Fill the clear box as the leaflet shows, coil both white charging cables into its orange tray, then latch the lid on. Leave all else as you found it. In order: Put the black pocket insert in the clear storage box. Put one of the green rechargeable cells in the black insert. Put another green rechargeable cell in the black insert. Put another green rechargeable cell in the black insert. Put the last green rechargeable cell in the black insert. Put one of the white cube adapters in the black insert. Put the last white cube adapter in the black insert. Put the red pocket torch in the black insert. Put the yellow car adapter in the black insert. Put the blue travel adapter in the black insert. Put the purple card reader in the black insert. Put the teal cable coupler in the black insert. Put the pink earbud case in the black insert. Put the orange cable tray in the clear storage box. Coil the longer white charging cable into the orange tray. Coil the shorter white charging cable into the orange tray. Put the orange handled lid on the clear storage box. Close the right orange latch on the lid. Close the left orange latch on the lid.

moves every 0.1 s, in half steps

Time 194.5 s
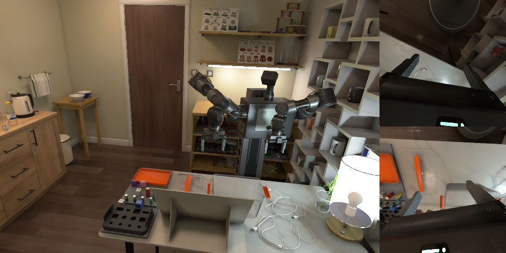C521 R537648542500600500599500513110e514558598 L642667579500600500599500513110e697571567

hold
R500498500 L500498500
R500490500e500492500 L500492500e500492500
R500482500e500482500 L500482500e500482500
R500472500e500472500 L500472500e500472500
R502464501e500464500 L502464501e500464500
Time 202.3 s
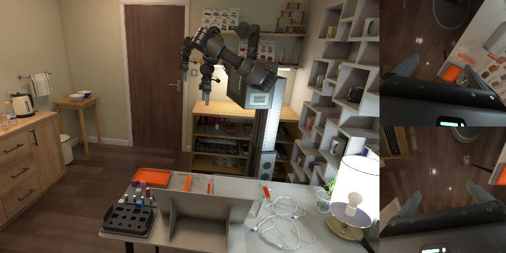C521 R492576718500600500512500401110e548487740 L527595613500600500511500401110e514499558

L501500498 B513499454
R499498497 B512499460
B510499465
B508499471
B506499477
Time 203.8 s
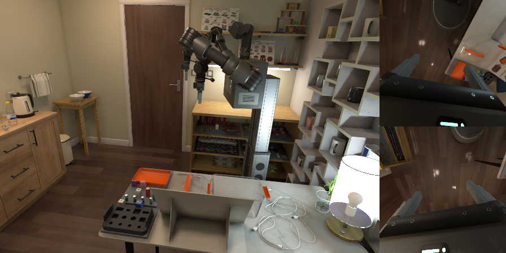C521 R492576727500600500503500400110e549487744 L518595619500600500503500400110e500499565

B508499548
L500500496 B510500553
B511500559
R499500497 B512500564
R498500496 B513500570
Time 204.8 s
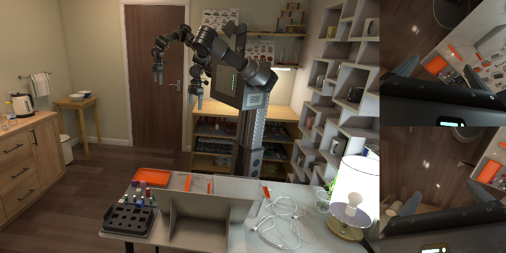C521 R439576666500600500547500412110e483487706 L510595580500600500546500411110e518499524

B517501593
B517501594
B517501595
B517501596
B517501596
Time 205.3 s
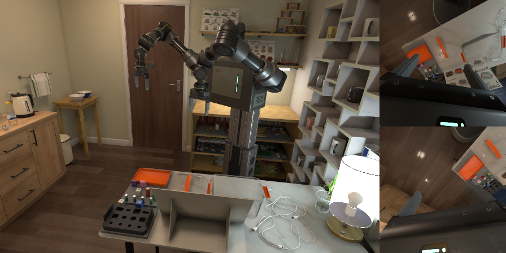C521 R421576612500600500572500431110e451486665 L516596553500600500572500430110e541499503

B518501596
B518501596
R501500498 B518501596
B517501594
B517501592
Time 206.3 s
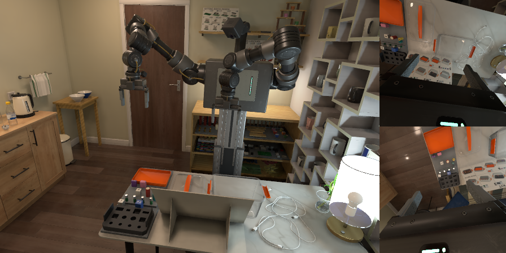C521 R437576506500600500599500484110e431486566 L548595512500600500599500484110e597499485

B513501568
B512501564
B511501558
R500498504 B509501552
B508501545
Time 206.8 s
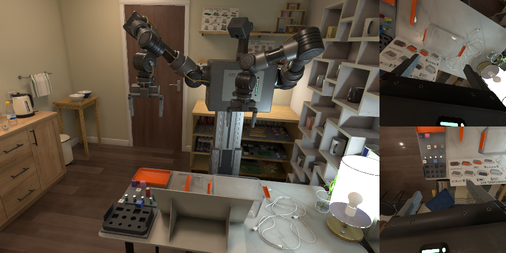C521 R457576474500600500600500506110e438486531 L564596503500600500600500505110e618499488

B508501539
B507500532
R499500502 B505500526
R499500502 B504500519
L498498503 B503500513
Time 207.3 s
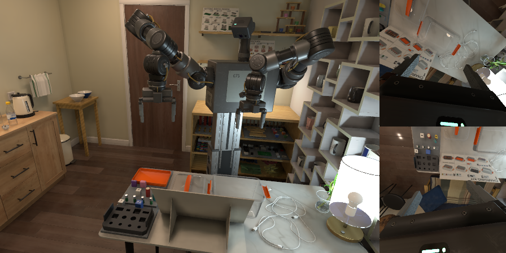C521 R470576459500600500599500517110e445487514 L574596500500600500599500517110e629499491

hold
R496500502
L497500501
hold
hold
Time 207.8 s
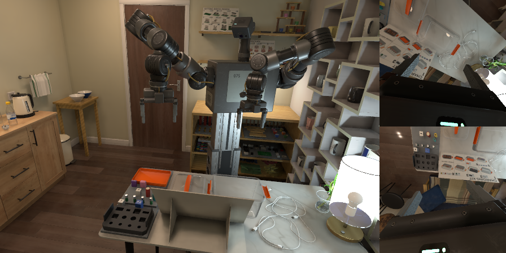C521 R471576458500600500598500518110e445487512 L574595500500600500598500518110e630499491

hold
hold
hold
hold
hold
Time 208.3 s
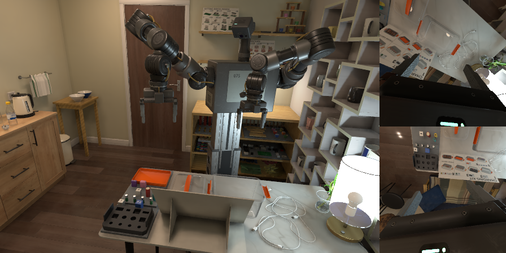C521 R471576458500600500598500518110e445487513 L574595500500600500598500518110e629499491

hold
R494502499498500499500
R483504497
R469508498496500495500
R455512498494500494500e475516525
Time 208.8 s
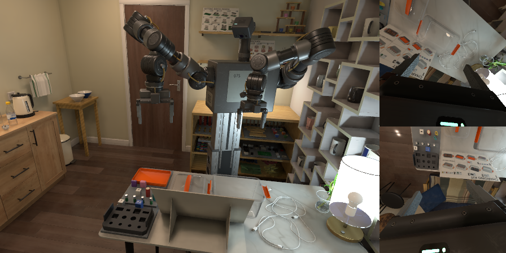C521 R467577458502600498598498518110e443488514 L574595500500600500598500518110e629499491

R444520498492500493500e469520531
R434524499491500495500e463526532
R427534502491498492500e454540536
R421546506491498492500e453548538
R417558508491496492500e452556540
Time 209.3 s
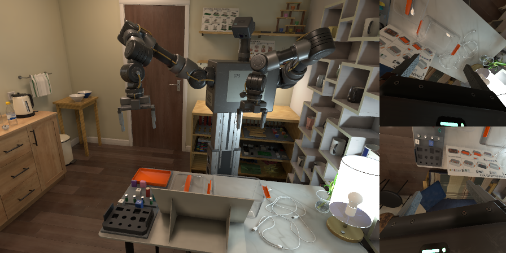C521 R449586458509599490598493519110e433497523 L574595500500600500598500518110e629499491

R416572514490494494500
R420586519491492495500
R427602523493488496500
R438616525493484496500e461590524
R450628527495480497500e464602519
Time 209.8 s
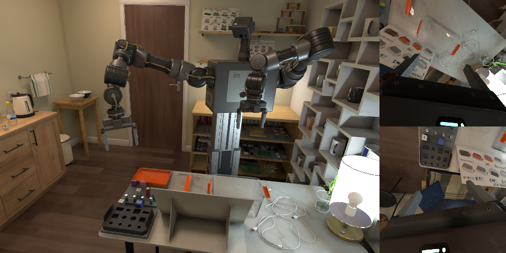C521 R430611464516598485595490530110e421516531 L574595500500600500598500518110e629499491

R466636527496478500500e473606508
R481642526499474502500e482602495
R495646525499468502500e488600489
R509642521500464504500e497596477
R521636516501460507500
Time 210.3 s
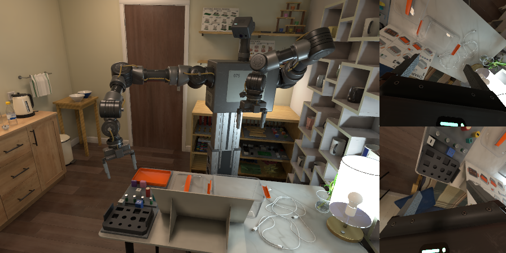C521 R427647470518598489583491555110e417542530 L574595500500600500598500518110e629499491

R527628513502456508500
R530616508502454508500e517578457
R530604503501454510500e522566453
R529590493500450512500e528554442
R529582493502450513500e531548442
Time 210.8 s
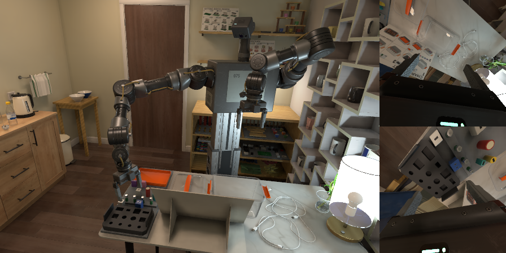C521 R435674470514599497555495584110e422562519 L574595500500600500598500518110e629499491

R522564490499454513500e529536450
R517554487499458513500e527532456
R513540485499462513500e525524459
R509530484500466512500e524518461
R506522485500472509500e520512468
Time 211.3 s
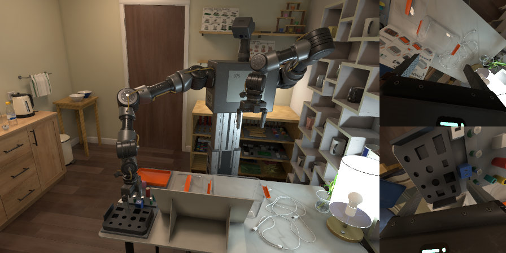C521 R438686466504600500523499597110e429569507 L574595500500600500598500518110e629499491

R503516486500480509500e516508479
R501510489499486506500e512506484
R500504496500492504500
hold
hold
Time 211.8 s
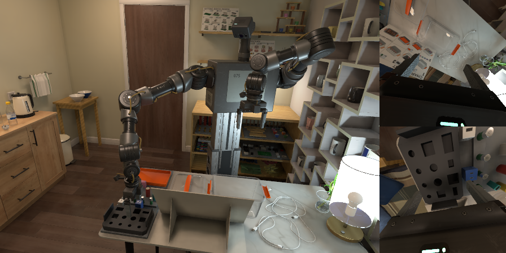C521 R438688464500600500514500599110e431570503 L574595500500600500598500518110e629499491

R500500500500500500500
hold
R500500500500500500460
R502504501500500500460
R501512503500500500460
R501518503500500500460
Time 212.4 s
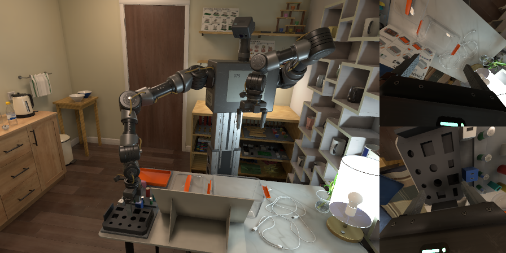C521 R438689465500600500514500599080e432571503 L574595500500600500598500518110e629499491

R501520503500500500460
R502518501500500500460
R501518503500500500472
R500518504
R501518503
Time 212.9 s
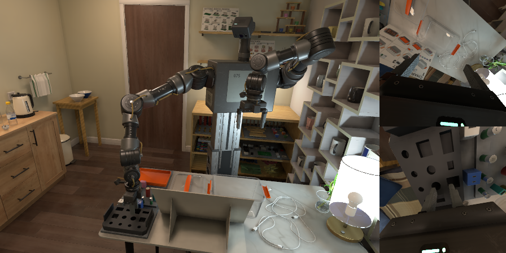C521 R438694465500600500514500599031e434574502 L574595500500600500598500518110e629499491

R502518501
R501518503
R500522504
R501528503
R502530501
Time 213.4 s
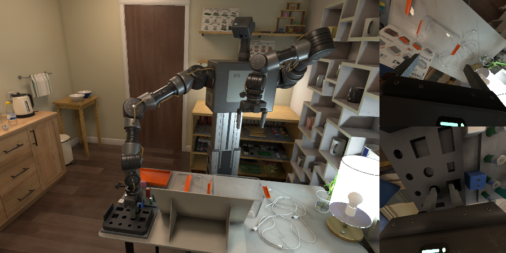C521 R439700466500600500514500599031e436579501 L574595500500600500598500518110e629499491

R500528500
R501520498
R500512500
hold
hold
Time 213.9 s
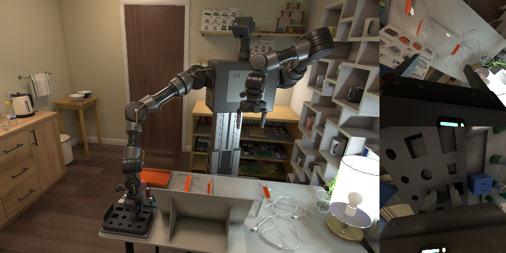C521 R439704466500600500514500599031e438583500 L574595500500600500598500518110e629499491

hold
R500498500500500500469
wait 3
R500500500
hold
R500494500 L503502499500498500460
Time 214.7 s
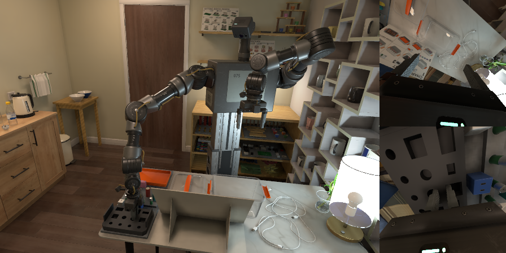C521 R439704466500600500514500599019e438582500 L574595500500600500598500518110e629499491

R500470500 L506508497500490500460
R500440500 L515514494500480500460
R502410505 L522520494500470500460
R504390514 L527526492502462501460
R507386532 L528528491502460501460
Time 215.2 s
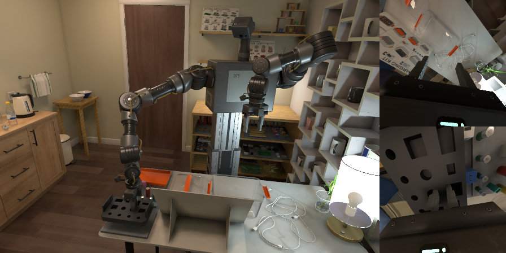C521 R439688467500600500514500599019e430570505 L578600498500600501593500536060e633503489

R512396553 L529528489502458501466
R517420579 L528528491500458500500
R522444600 L528528491500458500500
R524470612 L527528490500460500500
R525486618 L527528488502460501500
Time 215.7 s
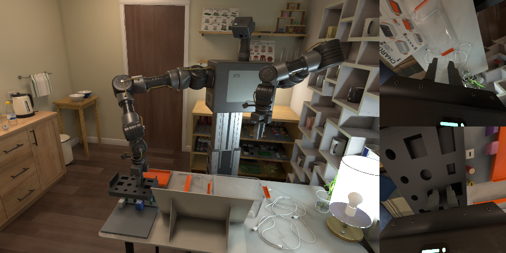C521 R443670487500600500514500599019e420555522 L584607496499600502574499567026e639510485

R527496619 L527528488502460501500
R530498618 L529530489502460501500
R537498613 L529530489500460500500
R549500608 L527528490500458500500
R567500598 L527528490500458500500e525522496
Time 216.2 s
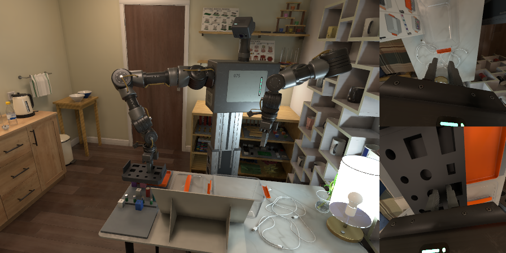C521 R452669516500600500514500599019e417550532 L591614493498600502545499589026e647517483

R584500582 L527528488502460501500e529522498
R601498557 L528530486502460501500e529524498
R610498533e525570440 L528528486499460502500
R618500507e545590408 L527530488499458502500
R620500487 L527530488501458503500
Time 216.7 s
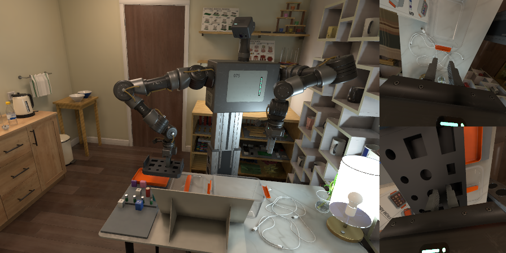C521 R477669528500600500514500599019e421564521 L598622490496600502511499599026e654523482

R618500478 L527530488502460501500
R617500468 L529528489500460500500
R613500463 L527528488499460502500
R610500461501498503500 L527528488499460502500
R610500464 L529528489499460502500
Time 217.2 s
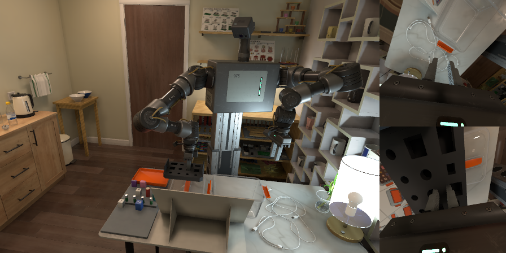C521 R506669521501600500514500599019e459584480 L605629486495600501475498597026e662530483

R612500465 L528528491499460502500
R612500465 L527526490499460502500
R615500464 L525528489499460502500
R614500466e636476471 L525528489500460500500
R615498467e624472480 L527530490500458500500
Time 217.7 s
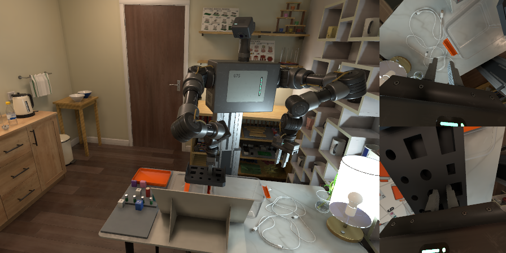C521 R535670512500600500514500599019e502583464 L612636483494600498443498582026e669538484

R615498467 L527528488499460502500
R615498467498500499500 L527528488499460502500
R613498467 L527528488499460502500e525520509
R610498468 L527528488499458502500
R588498474 L527528490499460502500
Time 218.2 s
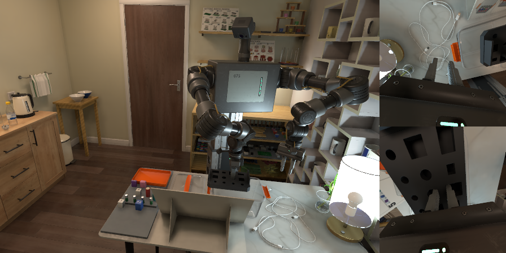C521 R564669503500600500513500599019e525578463 L619644480494600496417497556026e676544486

R564498481 L527528488499460502500
R534498489 L527528488498460499500
R514500496 L527528488498458499500
L525528489497460501500
L525526489499460502500
